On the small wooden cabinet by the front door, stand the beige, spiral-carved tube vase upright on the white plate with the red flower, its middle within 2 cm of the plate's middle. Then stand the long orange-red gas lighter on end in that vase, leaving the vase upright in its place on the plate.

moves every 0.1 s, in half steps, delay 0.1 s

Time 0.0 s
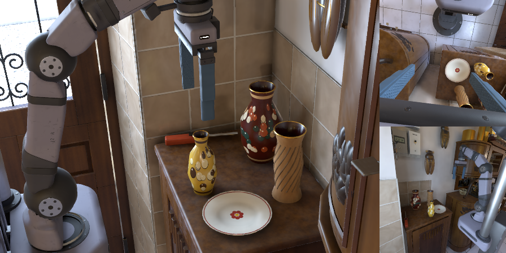C530 R492635502500600500473500596128e429602488

hold
R510510513501500497500
R522528531502500492500
R539546551503500485500
R550558566505500481500
R554564573506500478500
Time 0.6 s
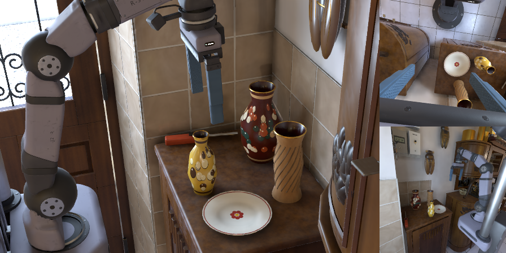C530 R498642510508600502473501596128e427602488

R556566574505500476496
R556568574505500476500
R555568575506500478496
R555568575508500477500
R555568575507500475500
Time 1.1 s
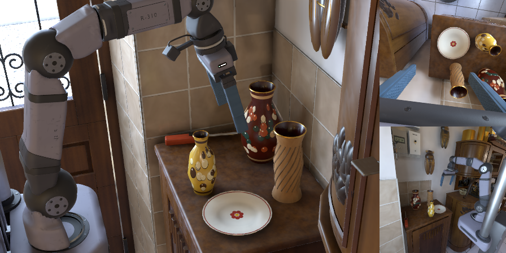C530 R513660530527596506473501596123e427602491

R555568572507500475500
R555568575507500475497
R554570573508498477500
R553568571509498476500
R545560562509498479500
